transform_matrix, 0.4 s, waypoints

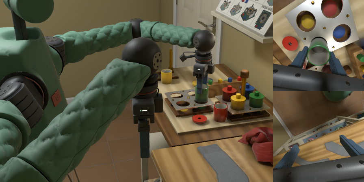R 448 -425 1124, 0 0 -100, 0 100 0, 110. L 708 224 951, -1 -1 -100, 48 88 -1, 55. Base. Camera 436 -1180 1603, 0 91 -42, 100 -1 -4
right matrix: -1.000 0.000 -0.002 0.448 0.000 1.000 0.000 -0.425 0.002 0.000 -1.000 1.124; gripper: 0.110
left matrix: -0.879 0.476 -0.006 0.708 0.476 0.879 -0.007 0.224 0.002 -0.009 -1.000 0.951; gripper: 0.055
base: 0.000 0.000 0.000

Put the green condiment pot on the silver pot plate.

right matrix: -1.000 0.000 -0.002 0.447 0.000 1.000 -0.001 -0.425 0.002 -0.001 -1.000 1.124
left matrix: -0.879 0.477 -0.005 0.708 0.477 0.879 -0.007 0.225 0.001 -0.009 -1.000 0.948; gripper: 0.049
